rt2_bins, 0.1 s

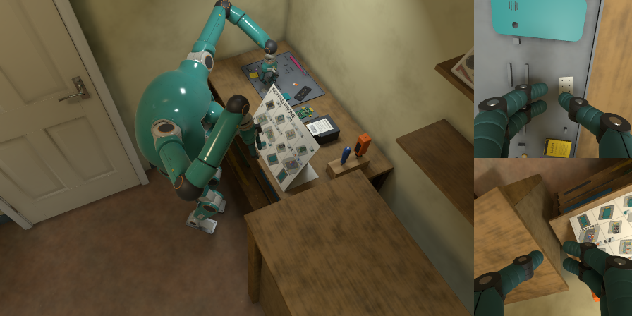R 391 -257 1235, 26 2 -97, -23 97 -4, 22, tips 0 -20 145, 12 19 146, -12 19 147. L 318 482 887, -1 0 -100, -79 -61 1, 12, tips 0 15 145, 12 -14 147, -12 -14 146. Base. Camera 526 -1012 2275, -15 56 -82, 97 22 -3

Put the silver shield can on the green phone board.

0 128 128 128 128 128 128 210 128 128 128 128 128 128 128 128 128 128 128 128 128 128 128 231 128 128 128 128 128 128 128 128 128 135 118 134
